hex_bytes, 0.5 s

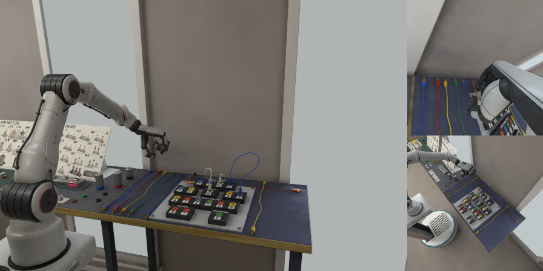R -240 486 1432, 20 98 -3, 84 -15 53, 11, tips 24 44 154, 25 90 157, 9 62 105, -14 57 94, -30 55 85. Base. Camera 1477, -1 26 97, 100 2 0

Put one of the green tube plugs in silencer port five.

8B89CAAD7876AAEB58EB0800800800800800800800800800800800800800800800800800800
